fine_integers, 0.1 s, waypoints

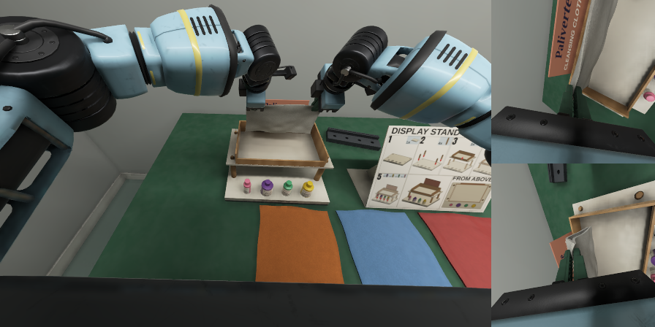R 659 -213 1103, 57 -1 -82, -82 1 -57, 4. L 661 -16 1103, 57 0 -82, -82 1 -57, 4. Base. Camera 163 2 1370, 67 1 -74, 2 -100 0
65915,-21311,110313,-18634,18869,-5931,435,66102,-1634,110344,-18580,18846,-5896,437,0,0,0

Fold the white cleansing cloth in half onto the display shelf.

65842,-21276,110333,-18614,18870,-5938,0,66073,-1552,110326,-18573,18826,-5907,269,-2,17,0
